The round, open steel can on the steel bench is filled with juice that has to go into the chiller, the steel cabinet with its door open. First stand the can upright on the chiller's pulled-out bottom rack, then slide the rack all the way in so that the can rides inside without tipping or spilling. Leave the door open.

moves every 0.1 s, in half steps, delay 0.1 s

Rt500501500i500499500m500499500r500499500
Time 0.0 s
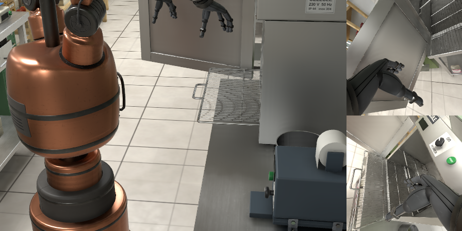C527 R532634665501600500580500559081t513490603i518589604m503590605r489590602e449546652 L491651759501600500420501440081t513510603i518411604m503411605r489410602e418557715

R502508486501508497500t500512501i500488501m500488500r500488500
R506522464501520493500t500511501i500486501
R508530448502530490500t500514501i500487501m500488500r500489500
R509534441502534490500t500512500i500489500m500488500r500489500
R509536441501534488500t500504500i500499500m500499500r500493500
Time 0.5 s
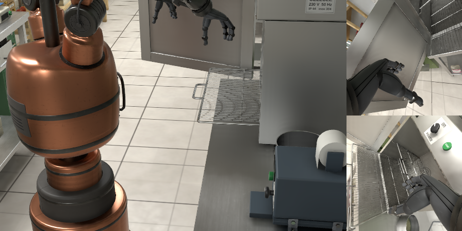C527 R534639656506600501589494545061t513503605i518574606m503577605r490577602e450547651 L491651759501600500420501440081t513510603i518411604m503411605r489410602e418558715

R511536441500534489500t501516499i500492499m500495499r500493500
R511536441500534489500t500503500i500499500m500499500r500496500
R509536441501534488500t501517498i500490499m500493499
R509534441501534488500t500502500i500497500m500499500
R510532439500536489500t500497500i500499500m500497500
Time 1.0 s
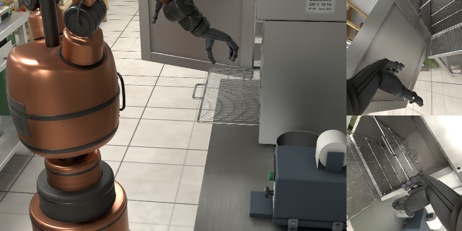C527 R537650639516599499598484512035t513519604i518564605m503569605r490569602e458551648 L491651759501600500420501440081t513510603i518411604m503411605r489410602e418558715

R510534439500536489500i500503500
R514536442500536489500
R516536443500536489500
R520534445501534488500
R527534447500530489500
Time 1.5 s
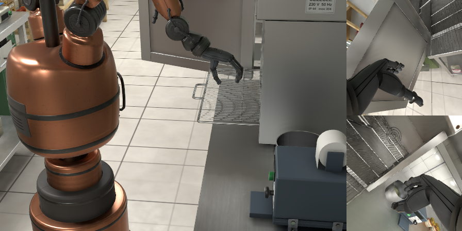C527 R541660624524597494595475482043t513512604i518567605m503568605r490568602e467556646 L491651759501600500420501440081t513510603i518411604m503411605r489410602e418558715

R534538448499522492500
R545544448500512496500
R560550443
R571554443
R577554446
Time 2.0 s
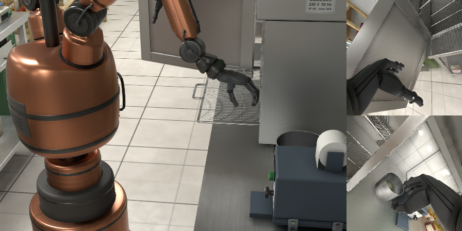C527 R556673608527596491591471469044t513512604i518567605m503568605r490568602e485573641 L491651759501600500420501440081t513510603i518411604m503411605r489410602e418557715

R574548454
R563538464
R541524475
R517510488
hold
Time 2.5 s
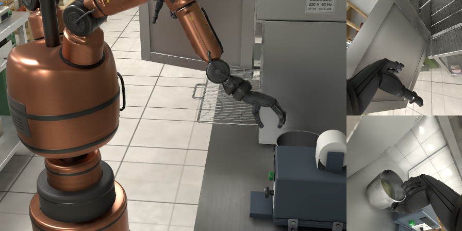C527 R570683599527596491591471469044t513512604i518567605m503568605r490568602e492587636 L491651759501600500420501440081t513510603i518411604m503411605r489410602e418558715

hold
R500498500
R506510499498500495500t500505500i500495500m500495500r500495500
R514530498494500487500
R522546499494498481500t500505500r500495500
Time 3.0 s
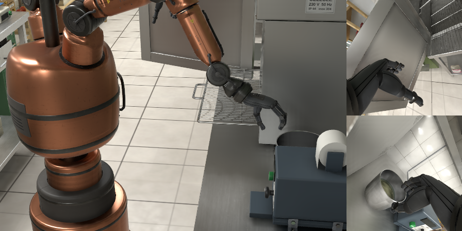C527 R571684599530595489590468469040t513513604i518565605m503566605r490566602e493589636 L491651759501600500420501440081t513510603i518411604m503411605r489410602e418558715

R524556500493498479500t500504500i500496500m500495500r500495500
R519556498494500481500t500504500i500496500m500495500r500495500
R511550500i500496500r500495500
R504544500t500504500i500496500m500495500r500494500
R501540502t499504500i500496500m500495500r500494500
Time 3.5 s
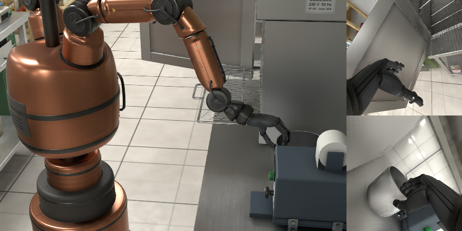C527 R576699598543589486584455471027t513519604i518559605m503559605r490559602e499606636 L491651759501600500420501440081t513510603i518411604m503411605r489410602e418558715

R500530500t499504500i500496500r500494500
R499514498t500504500i500496500m500495500r500494500
Rt500504500i500496500m500495500r500494500
R498498501t500504500i500496500r500494500
Rt500505500i500496500m500495500r500494500
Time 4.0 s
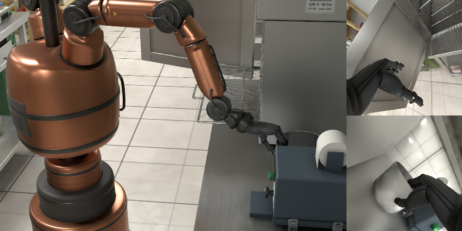C527 R576704598543589486584455471015t513524605i518553605m503552605r490550603e500612636 L491651759501600500420501440081t513510603i518411604m503411605r489410602e418558715

Rt500505500i500496500m500495500r500494500
Rt500501500i500496500m500495500r500495500
Ri500495500m500495500r500499499
Rt500500499i500495500m500495500
Ri500495500
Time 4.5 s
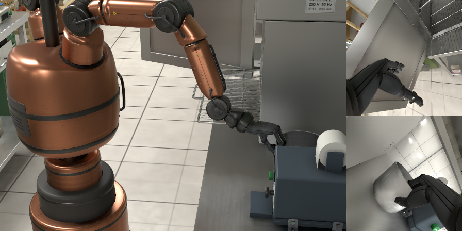C527 R576704599543589486584455471008t512526605i518547605m503545605r489545603e500612636 L491651759501600500420501440081t513510603i518411604m503411605r489410602e418558715

Rt500504499i500497500m500500499
Rt502516495i499494497m500498498r500498499
Rt503523492i499491495m500496497
Rt502518494i500495497m500497499
R502488499t502519493i500495497m501495498r501496498
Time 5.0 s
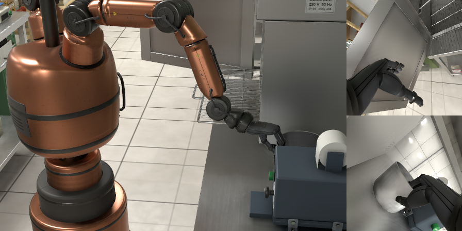C527 R576704599543589486585455471000t512530604i517541604m503543604r489546602e500612636 L491651759501600500420501440081t513510603i518411604m503411605r489410602e418558715

R500474500t503521491i500492496m501494497r501495498
R497456499t503524489i499490495m501492495
R494442501t504527486i499488494m500492495r501494498
R486428502t505532484i498487494m500492495 L496498502
R476418504t506533482i499487493m500492495r501495498
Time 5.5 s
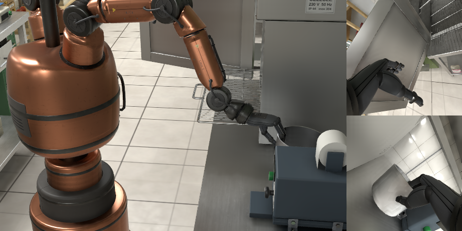C527 R575695598542590486585456471000t512529604i516541603m504542604r490544602e499605636 L491651759501600500420501440081t513510603i518411604m503411605r489410602e418558715

R469422503i500486493
R470434502
R476454500
R489476500
hold
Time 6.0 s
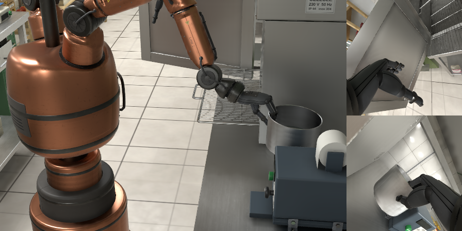C527 R568679599542590486585456471000t512530604i517541603m502541604r490543602e492587637 L491651759501600500420501440081t513510603i518411604m503411605r489410602e418558715

R498496501
hold
R487494506498502495500
R471492517498506495500
R452492530497512497500
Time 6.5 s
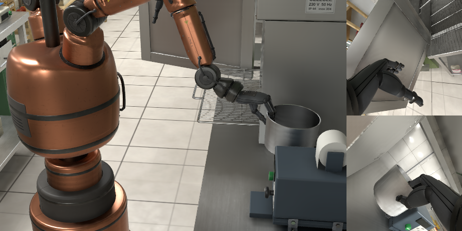C527 R567680600543589486584455470000t512530604i517541603m502541604r490543602e492587637 L491651759501600500420501440081t513510603i518411604m503411605r489410602e418558715

R435492542497518497500
R423494547499520498500
R417494550499520498500
R415494551497522499500t505532482i499487493m502491494r500496498
R416494552497524497500
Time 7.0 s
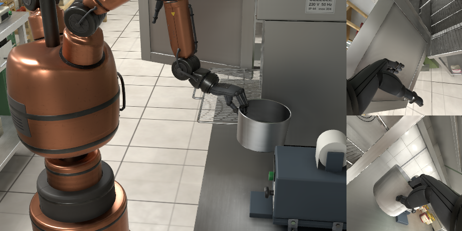C527 R548679611540589478578455457000t512530604i517541603m502541604r490543602e490578644 L491651759501600500420501440081t513510603i518411604m503411605r489410602e418558715

R421494559498524496500
R430496568499524498500
R443496578497516499500
R458496588i498488494
R476496594497496499500
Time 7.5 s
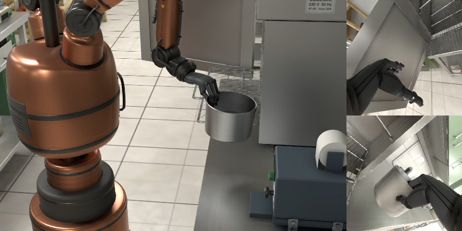C527 R529679629535589471568455443000t512530604i518541603m502541604r490543601e491574653 L491651759501600500420501440081t513510603i518411604m503411605r489410602e418558715

R494496596499492498500
R506496598499490498500
R510498598497490497500
R512498595497490497500
R513496595499490498500
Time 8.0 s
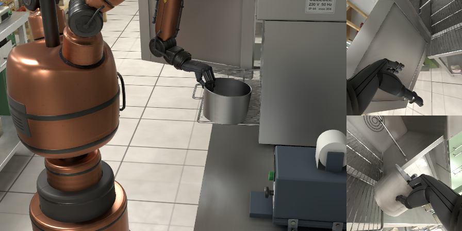C527 R529679656537589474573455448000t513530604i519541603m502541604r490543601e495575666 L491651759501600500420501440081t513510603i518411604m503411605r489410602e418558715

R513494595499490498500
R514494596497490497500
R513498593497490497500
R512500587499490498500
R508504573499492498500t504533482m502490494
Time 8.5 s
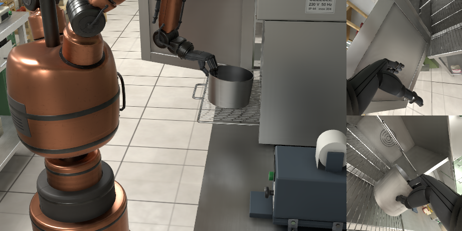C527 R534679684539589478578455456000t513530604i519541603m502541604r490543602e497577682 L491651759501600500420501440081t513510603i518411604m503411605r489410602e418558715

R505508557
R504512544
R505514537498498496500
R502510525m500491494r501495497
R500502511
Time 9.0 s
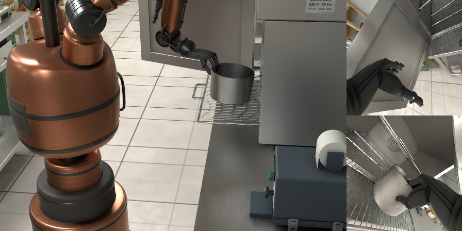C527 R535683696540589479579455458000t513530604i519541603m504541604r490544602e498582689 L491651759501600500420501440081t513510603i518411604m503411605r489410602e418558715

hold
hold
hold
hold
R497494499
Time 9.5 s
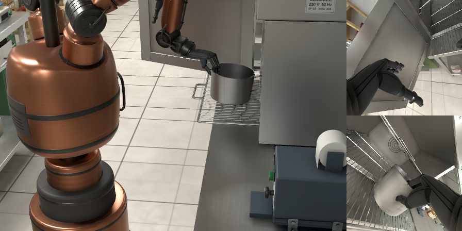C527 R535684696540589479579455458000t513530604i519541603m503541604r490543601e499583690 L491651759501600500420501440081t513510603i518411604m503411605r489410602e418557715

R497492499m501490493
hold
hold
Rm500492495
R498496501
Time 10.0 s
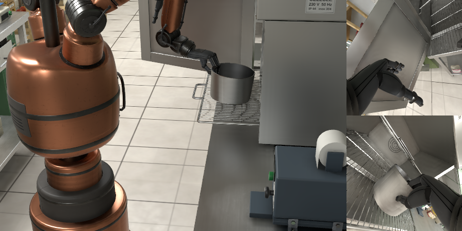C527 R535683696540589479579455458000t513530604i519541603m505541604r490543601e499583690 L491651759501600500420501440081t513510603i518411604m503411605r489410602e418557715

R498500501
R498504501m501490493
R498506501e508514499
R498508501e508514499
R498508501m500491494e506512504
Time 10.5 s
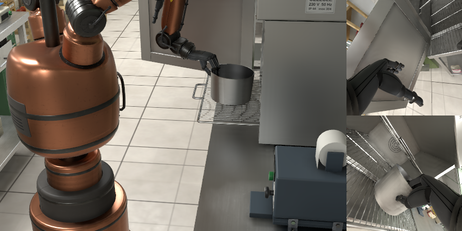C527 R535685696540589479578454458000t513530604i520541603m505541604r490543601e500584690 L491651759501600500420501440081t513510603i518411604m503411605r489410602e418557715

R497508499e504510505
R497510499e504510505
R498496501499500498500
R500494500497500499500
hold
